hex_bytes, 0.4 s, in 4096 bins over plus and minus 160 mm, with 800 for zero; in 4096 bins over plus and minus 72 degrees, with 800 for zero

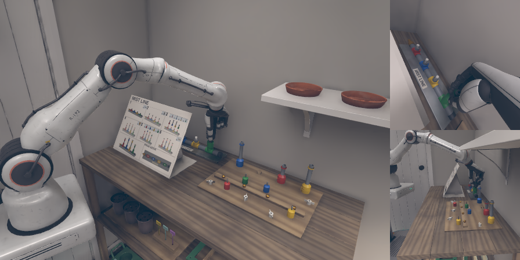R 86 530 1089, -1 100 1, 16 0 99, 5, tips 21 52 177, 34 78 178, 9 79 178, -14 57 88, -30 56 80. Base. Camera 639, 1 41 91, 100 -2 0

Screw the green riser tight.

8057FD8128097F89F2FFF80181A7F37F47E67EF8017FF7F27F680E7BE7F78127CE800800800
